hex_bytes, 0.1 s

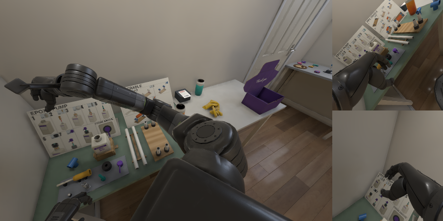R -420 251 314, -61 79 -7, -66 -46 59, 39, tips 15 20 124, 24 74 125, 7 74 125, -10 40 66, -21 39 60. L -303 567 67, 0 98 17, -1 17 -98, 35, tips 15 -22 124, 24 -72 126, 6 -72 125, -10 -40 66, -21 -39 59. Base. Head -59 42. Camera 706, 0 67 74, 100 0 0

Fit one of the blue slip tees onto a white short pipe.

7E47C292D8577A9786974800800800800800800800800800800800800800800800800800800800800800A35800800800800800800800800800800800800800800800800800800800800
